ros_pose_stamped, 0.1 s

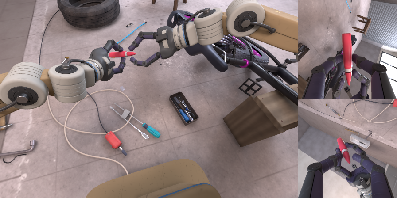R 577 -69 523, 36 81 -47, -88 12 -46, 21, tips 0 -19 146, 0 19 147. L 603 -31 503, 72 -54 -43, 53 3 85, 14, tips 0 16 145, 0 -15 146. Camera 211 -19 851, 48 -14 -87, -27 -96 0
right_pose: {position: {x: 0.5766, y: -0.0694, z: 0.5226}, orientation: {x: -0.645, y: 0.566, z: 0.154, w: 0.490}}
right_gripper: {position: 0.0206}
right_thumb: {thumb_x: 0.0000, thumb_y: -0.0186, thumb_z: 0.1464}
right_index: {index_x: 0.0000, index_y: 0.0187, index_z: 0.1465}
left_pose: {position: {x: 0.6032, y: -0.0305, z: 0.5033}, orientation: {x: 0.680, y: 0.502, z: 0.152, w: 0.513}}
left_gripper: {position: 0.0138}
left_thumb: {thumb_x: 0.0000, thumb_y: 0.0158, thumb_z: 0.1453}
left_index: {index_x: 0.0000, index_y: -0.0145, index_z: 0.1461}

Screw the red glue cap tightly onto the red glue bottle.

right_pose: {position: {x: 0.5763, y: -0.0684, z: 0.5222}, orientation: {x: -0.729, y: 0.444, z: 0.038, w: 0.520}}
right_gripper: {position: 0.0212}
right_index: {index_x: 0.0000, index_y: 0.0194, index_z: 0.1465}
left_pose: {position: {x: 0.6032, y: -0.0303, z: 0.5033}, orientation: {x: 0.680, y: 0.502, z: 0.152, w: 0.512}}
left_gripper: {position: 0.0000}
left_thumb: {thumb_x: 0.0000, thumb_y: 0.0022, thumb_z: 0.1393}
left_index: {index_x: 0.0000, index_y: 0.0068, index_z: 0.1359}
